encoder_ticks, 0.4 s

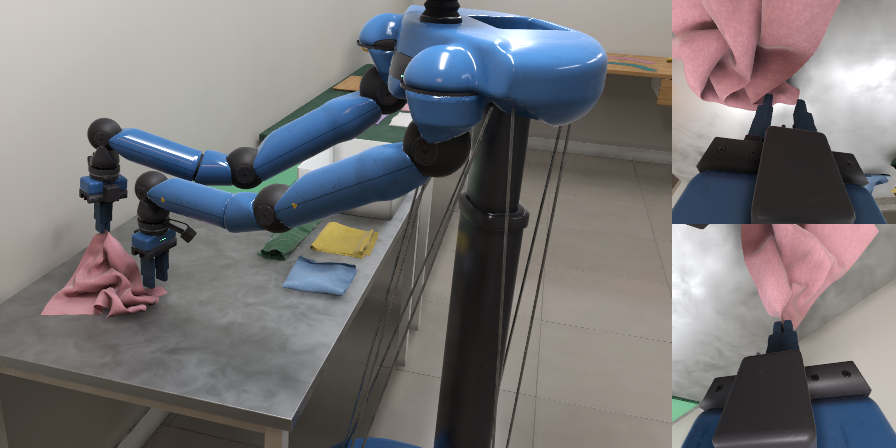R joints 4 52 57 0 -104 -130, 723 -266 934, 10 -1 -99, 81 58 8, 2. L joints -36 54 39 1 -90 -1, 599 -165 844, 3 -4 -100, -61 -79 1, 32. Torso joints 611. Base. Camera 429 1360 1612, -15 -91 -38, -99 14 4
2099,2645,2699,2050,868,569,2,1638,2658,2492,2057,1027,2032,32,611,0,0,2048

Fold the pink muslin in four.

2099,2645,2699,2050,868,568,0,1639,2694,2376,2057,1091,2026,32,611,0,0,2048
